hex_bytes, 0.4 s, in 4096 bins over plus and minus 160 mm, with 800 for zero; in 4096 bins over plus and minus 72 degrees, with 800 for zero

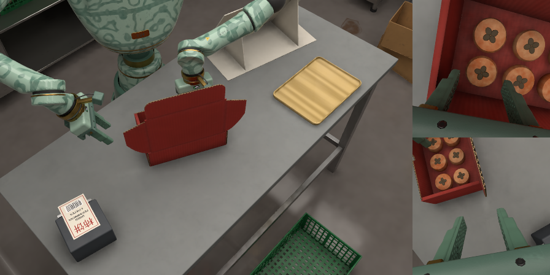R -273 908 677, 46 88 10, 26 -2 -97, 45. L -34 1044 871, 6 98 -19, -94 0 -34, 60. Base. Camera 1113, 0 81 59, 100 0 0

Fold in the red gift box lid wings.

80080080080080080097391156C4B57688609DC96A800800800
